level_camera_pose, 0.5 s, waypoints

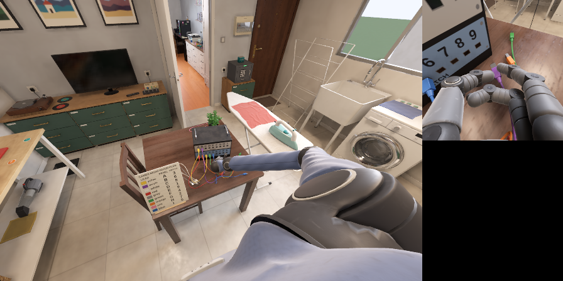R 119 949 757, 34 64 69, 82 16 -55, 0, tips 0 -8 167, 15 17 178, -15 -25 119. Base. Camera 1737, 0 69 72, 100 0 0
R530737439534564569582516445000t500500500i500500500m500500500 B500500500

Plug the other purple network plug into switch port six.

R522728438506568573592525469000t500512493i500483494
